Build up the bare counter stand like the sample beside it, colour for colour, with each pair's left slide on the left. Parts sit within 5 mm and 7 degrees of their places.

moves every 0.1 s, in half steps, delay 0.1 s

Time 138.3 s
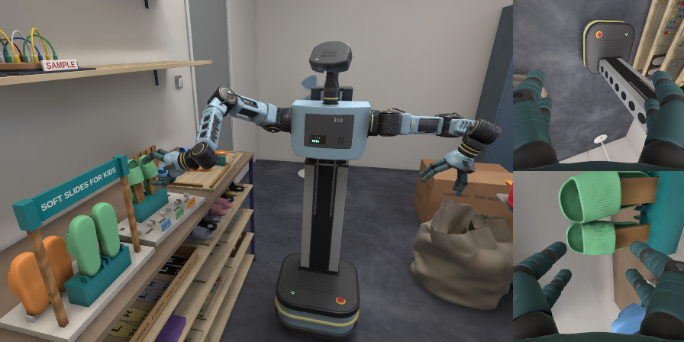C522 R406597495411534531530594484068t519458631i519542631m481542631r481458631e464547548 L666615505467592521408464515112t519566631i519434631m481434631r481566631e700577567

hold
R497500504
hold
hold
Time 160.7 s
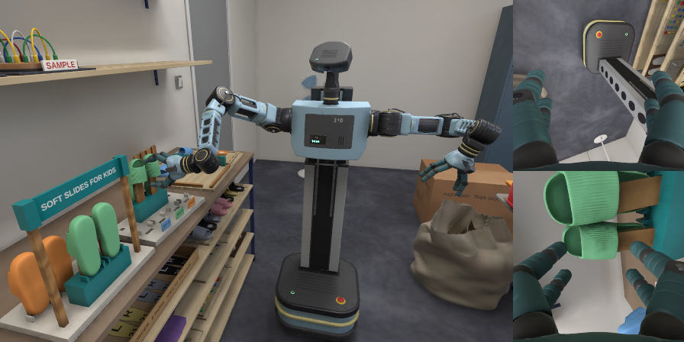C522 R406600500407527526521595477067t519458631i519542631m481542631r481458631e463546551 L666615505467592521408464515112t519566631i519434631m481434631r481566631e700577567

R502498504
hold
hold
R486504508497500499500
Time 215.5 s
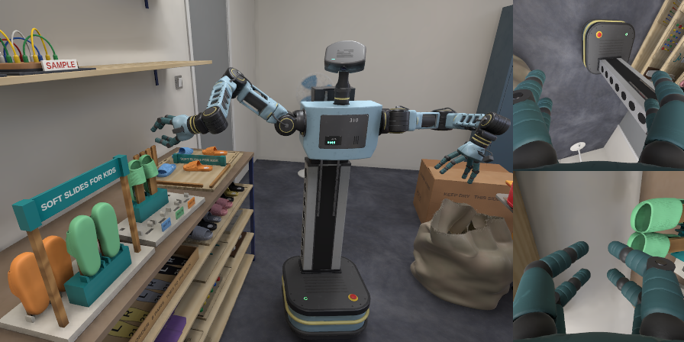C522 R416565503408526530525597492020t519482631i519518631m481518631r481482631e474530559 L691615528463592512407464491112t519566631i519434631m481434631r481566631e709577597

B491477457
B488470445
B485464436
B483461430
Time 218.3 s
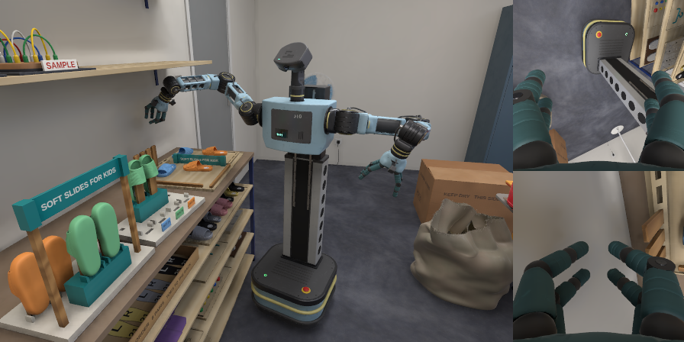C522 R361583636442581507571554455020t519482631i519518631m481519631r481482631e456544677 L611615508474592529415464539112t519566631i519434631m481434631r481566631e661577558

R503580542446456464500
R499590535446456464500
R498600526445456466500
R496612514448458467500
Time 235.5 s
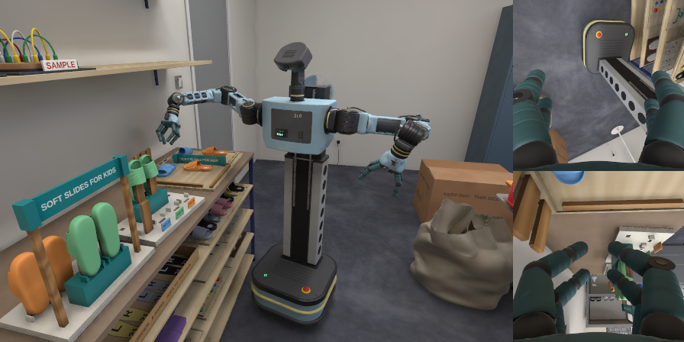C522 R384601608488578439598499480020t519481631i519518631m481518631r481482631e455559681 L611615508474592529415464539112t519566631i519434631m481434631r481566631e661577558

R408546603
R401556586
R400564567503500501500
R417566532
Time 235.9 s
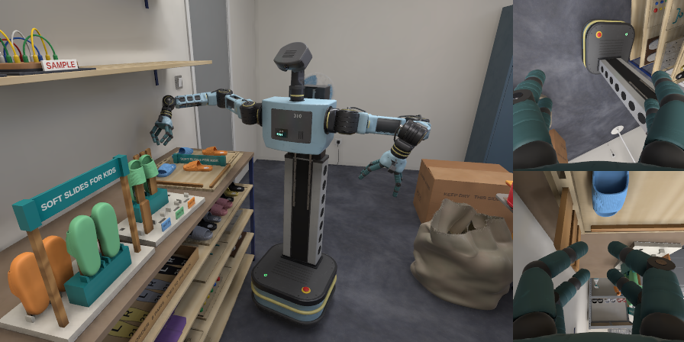C522 R369609624489578439598499481020t519481631i519518631m481518631r481482631e447563677 L611615508474592529415464539112t519566631i519434631m481434631r481566631e661577558

R442562502
R469542490e471524477
R486522492e487514489
R496506497501500502500
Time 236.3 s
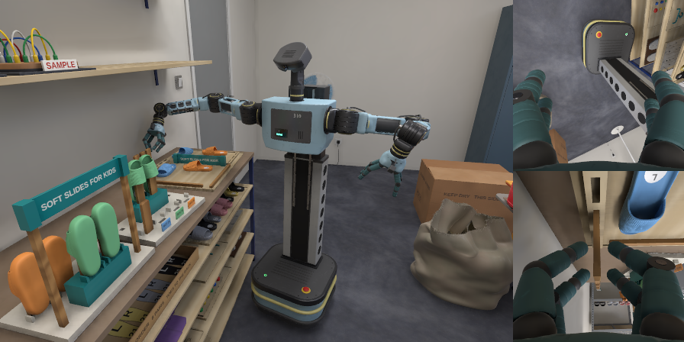C522 R359618626489579439598499481020t519481631i519518631m481518631r481482631e440567671 L611615508474592529415464539112t519566631i519434631m481434631r481566631e661577558

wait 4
R502498499
hold
R501500497
hold
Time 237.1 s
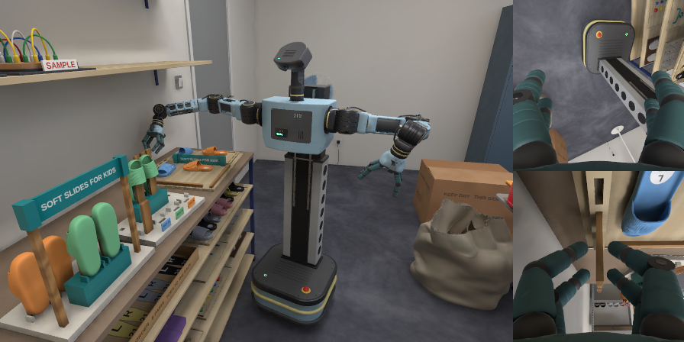C522 R359618625489579439598500481020t519481631i519518631m481518631r481482631e440567671 L611615508474592529415464539112t519566631i519434631m481434631r481566631e661577558

R502500499
hold
hold
R502510492
R499522482
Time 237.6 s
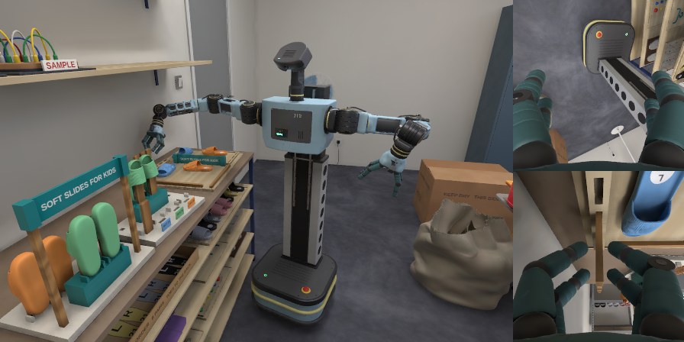C522 R359619625489579439598500481020t519481631i519518631m481518631r481482631e440567671 L611615508474592529415464539112t519566631i519434631m481434631r481566631e661577558

R498534471
R496540468
R496538468
R497534474501500502500
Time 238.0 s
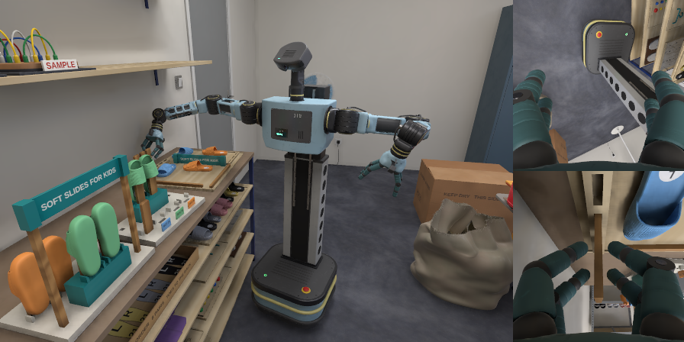C522 R358624621489579439598500481020t519481631i519518631m481518631r481482631e439568670 L611615508474592529415464539112t519566631i519434631m481434631r481566631e661577558

R497526479
R498522483
R499514489
hold
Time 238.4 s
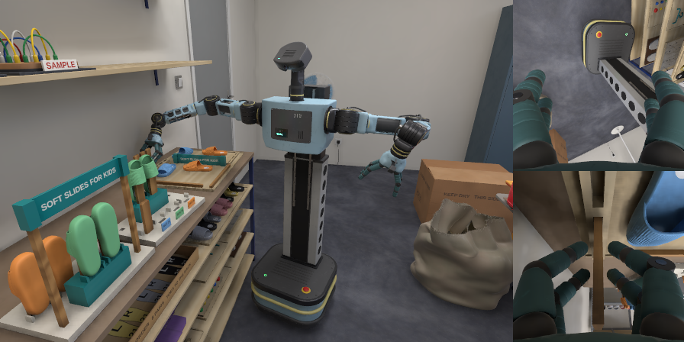C522 R357629617488579440598500481020t519481631i519518631m481518631r481482631e436569667 L611615508474592529415464539112t519566631i519434631m481434631r481566631e661577558

hold
Rt500504500i500495500m500495500r500506500
hold
Rt500504500m500495500
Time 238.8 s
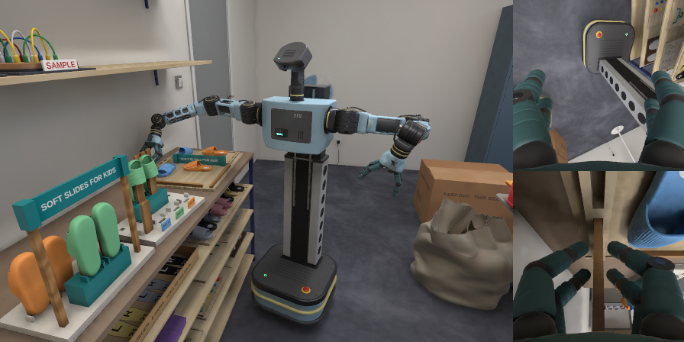C522 R357630617488579440598500481017t519483631i519516631m481516631r481484631e436569667 L611615508474592529415464539112t519566631i519434631m481434631r481566631e661577558

Rt500504500i500495500m500495500r500506500
Rt500504500i500495500m500495500r500506500
Rt500504500m500495500r500506500
Rt500502500i500499500m500500499r500500499
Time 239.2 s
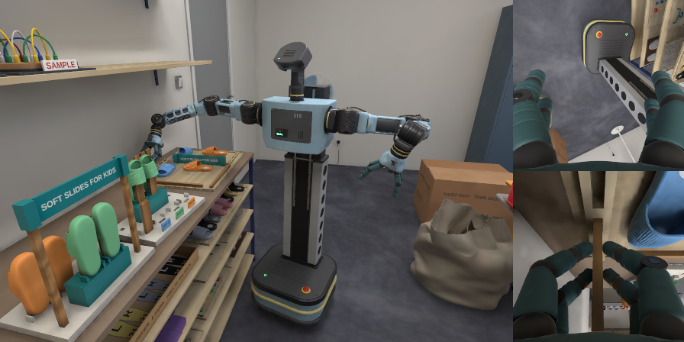C522 R357630617488579440598500481008t519488631i519511631m481512632r481489632e436569667 L611615508474592529415464539112t519566631i519434631m481434631r481566631e661577558

Rt500509496i500484493m500482492r500518491
Rt500520489i500469480m500467479r500533478
Rt500527483i500460468m500459468r500541467
R502496499i500461470m500460469
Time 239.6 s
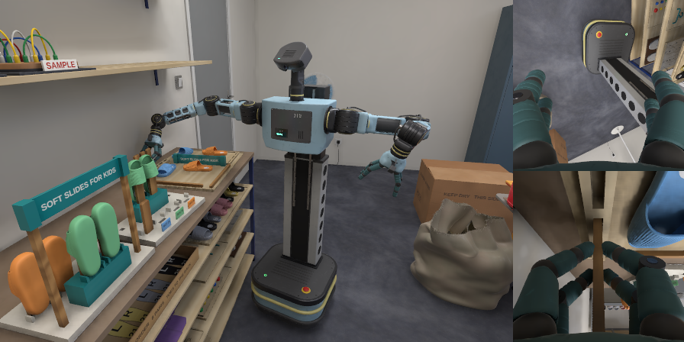C522 R357630617488579440598500481004t519490630i519510631m481510631r481490631e436569667 L611615508474592529415464539112t519566631i519434631m481434631r481566631e661577558

R502482499t500525484i500462470r500540468
R503466501t500524485
R503444501
R501424502
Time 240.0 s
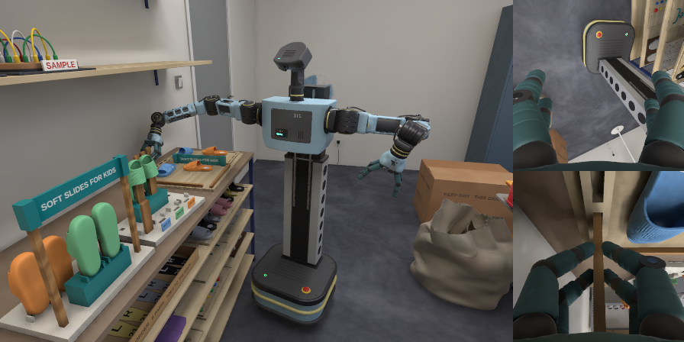C522 R358627617488579440598500481003t519490629i519509630m481510631r481491631e437568668 L611615508474592529415464539112t519566631i519434631m481434631r481566631e661577558

R501406502
R500398500e504490503
R502404499e504496503
R503420501e503496501
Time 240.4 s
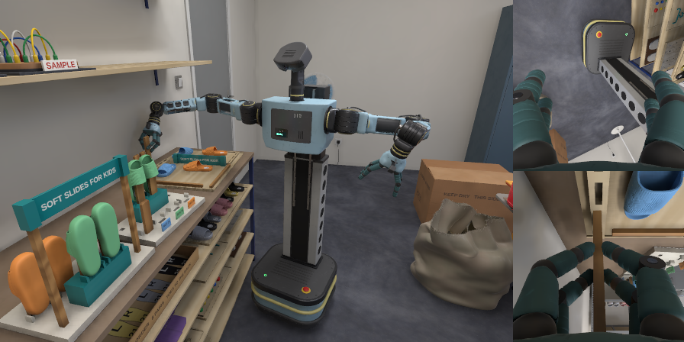C522 R357610617488579440598500481003t519490629i519509630m481510631r481491631e438566669 L611615508474592529415464539112t519566631i519434631m481434631r481566631e661577558

R503448501
hold
hold
R500498500
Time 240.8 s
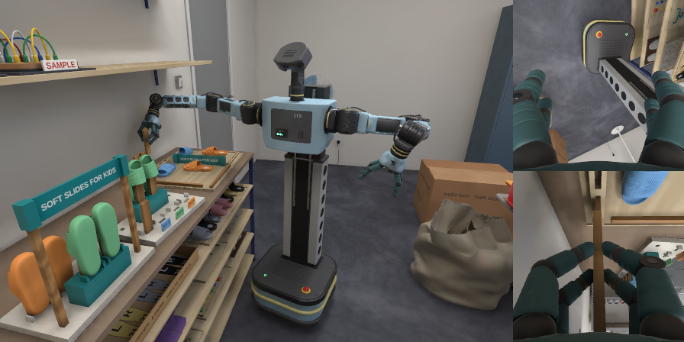C522 R358603617488579440598500481003t519490629i519509630m481510631r481491631e438565669 L611615508474592529415464539112t519566631i519434631m481434631r481566631e661577558

hold
hold
B496499500
B484496501
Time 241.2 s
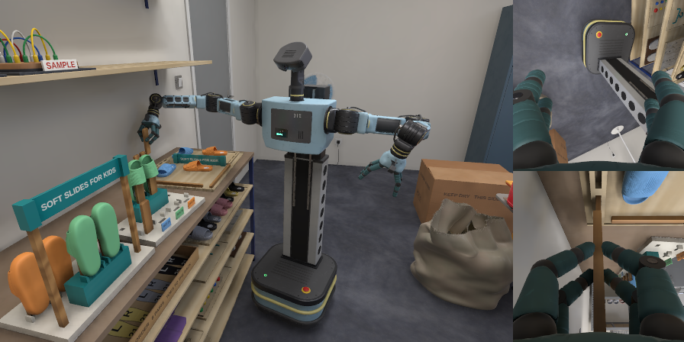C522 R357603617488579440598500481003t519490629i519509630m481510631r481491631e438565669 L611615508474592529415464539112t519566631i519434631m481434631r481566631e661577559

B471492501
B464490502
B469491501
B483495501
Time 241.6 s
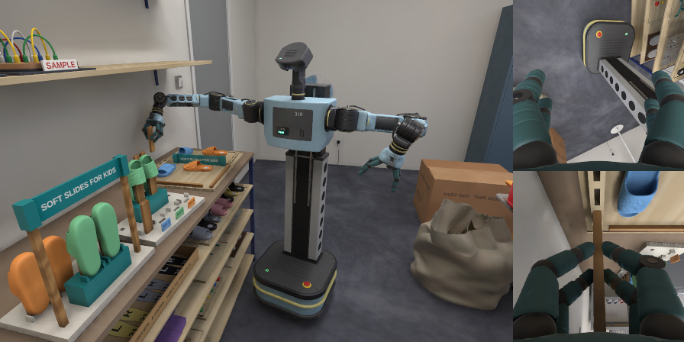C522 R361603631488578439598500482003t519490629i519509630m481510631r481491631e441565682 L615615523474592528415464538112t519566631i519434631m481434631r481566631e664577573

hold
R497502479502500499500
hold
hold
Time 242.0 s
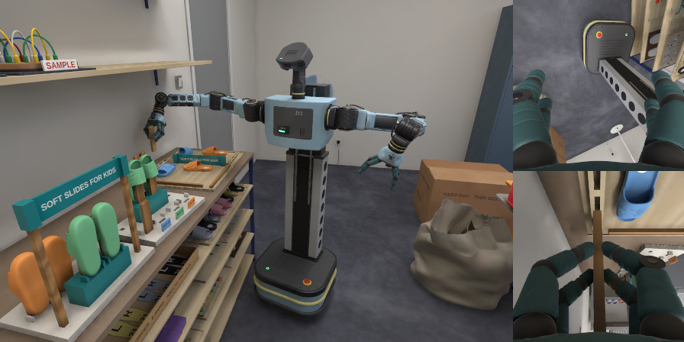C522 R360604629489579440598500482003t519490629i519509630m481510631r481491631e441565683 L614616521474592530415464538112t519566631i519434631m481434631r481566631e664577573

hold
hold
hold
hold
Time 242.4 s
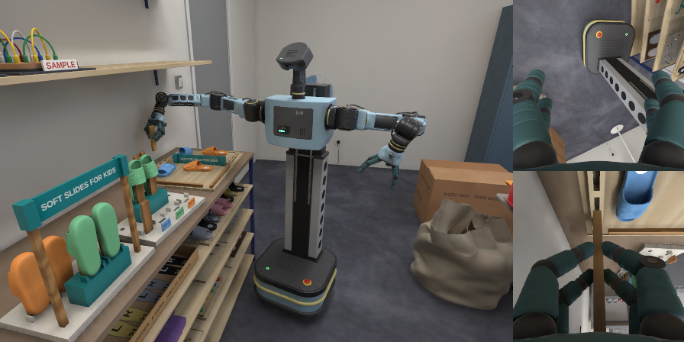C522 R361603631489579439598500482003t519490629i519509630m481510631r481491631e441565683 L615615523474592529415464538112t519566631i519434631m481434631r481566631e664577573

R525480487
R550462475
R574446452500502500500
R589444429
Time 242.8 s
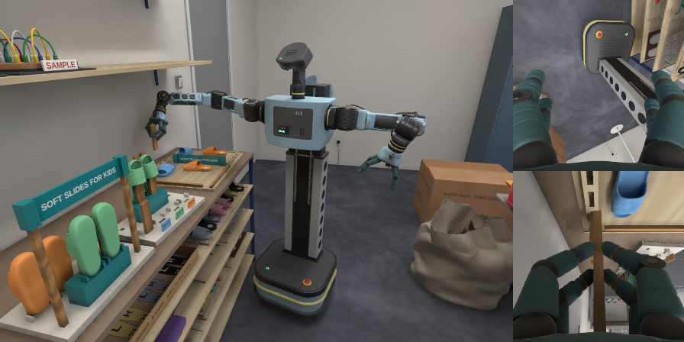C522 R367599627488579440598500481003t519490629i519509630m481510631r481491631e445564686 L614615523474592529415464538112t519566631i519434631m481434631r481566631e664577573

R590448407500502500500
R588454395e515486510
R583462386497502499500e499494498
R580468381
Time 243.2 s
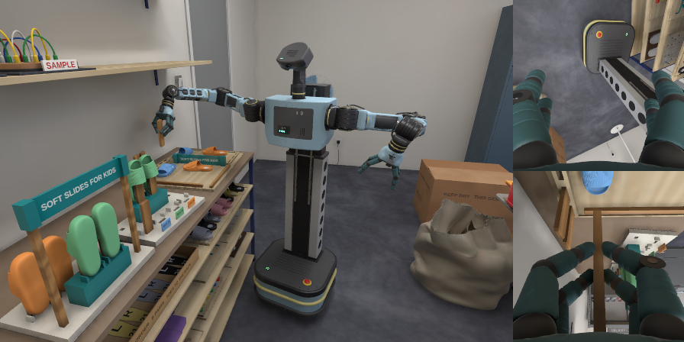C522 R381591611487579440598501479003t519490629i519509630m481510631r481491631e448561689 L615615523474592529415464538112t519566631i519434631m481434631r481566631e664577573

R576474376497502499500
R572478374
R568484371499502498500
R566486370t500524486i500461469r500540469
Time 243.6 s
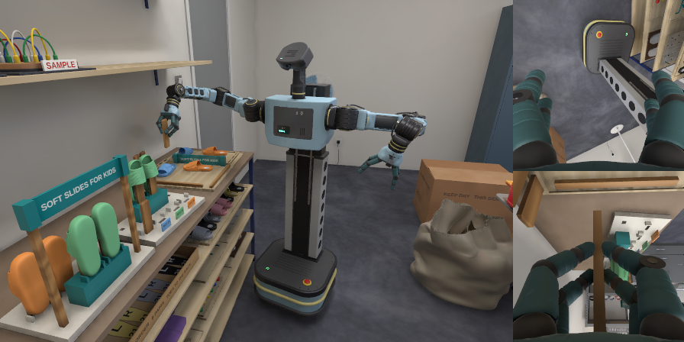C522 R393587590486579440598500478003t519490629i519509630m481510631r481491631e443560684 L615615523474592529415464538112t519566631i519434631m481434631r481566631e664577573

R563492370497502499500
R559494370498502501500
R558496368498504501500
R555500367
